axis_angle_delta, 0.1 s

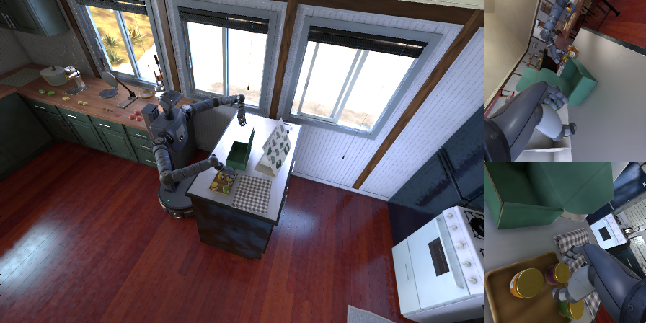R 608 -272 58, 7 -12 -99, 87 50 0, 62, tips 15 8 125, 24 85 125, 6 85 125, -10 40 66, -21 39 59. L 581 264 165, 41 -20 -89, 8 98 -18, 45, tips 15 -17 124, 21 -76 125, 4 -76 125, -12 -77 121, -28 -79 109. Base. Camera 884 -1241 1327, -13 67 -73, 97 23 4

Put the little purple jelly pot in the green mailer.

right position: -0.1 0.0 -1.0; gripper: 5.6; thumb: 0.0 0.2 0.0; index: 0.0 -0.3 0.1; middle: 0.0 -0.3 0.0; ring: -0.1 0.0 0.0; little: 0.0 0.0 0.1
left position: 0.0 0.0 0.0; gripper: 4.5; thumb: 0.0 -0.1 0.0; index: 0.0 0.0 0.0; middle: 0.0 0.1 0.0; ring: 0.0 0.0 0.0; little: 0.0 0.0 0.0
